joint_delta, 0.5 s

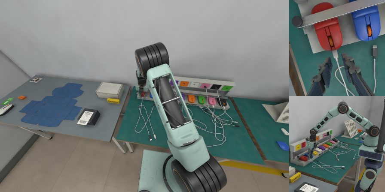R joints -34 52 -12 88 11 33 20, 571 244 89, 15 0 -99, -2 -100 -1, 27. Torso joints 438. Base. Camera -3 146 771, 64 9 -76, 14 -99 0

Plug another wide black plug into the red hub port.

R493409473667515429541500
